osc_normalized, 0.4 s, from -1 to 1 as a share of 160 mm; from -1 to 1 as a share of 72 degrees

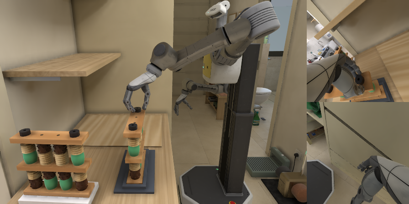R 223 -246 792, -38 0 -93, 93 2 -38, 104, tips 9 -10 133, 25 112 135, 7 113 135, -11 113 131. L 523 574 1121, -1 0 -100, -96 -29 1, 32, tips 15 -27 134, 25 -75 136, 6 -75 135, -11 -75 131. Base. Camera 446 1361 1400, 2 -95 -31, -100 -2 -1

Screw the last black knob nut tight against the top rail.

[0.000, 0.000, 0.000, 0.000, 0.000, 0.000, -1.00, 0.000, 0.000, 0.000, 0.000, 0.000, 0.000, 0.000, 0.000, 0.000, 0.000, 0.000, 0.000, 0.005, 0.003, 0.001, -0.005, 0.001, 0.581, 0.37, 0.000, 0.000, 0.000, 0.000, 0.000, 0.000, 0.000, 0.000, 0.000, 0.000, 0.000, 0.000, 0.000, 0.000, 0.000]
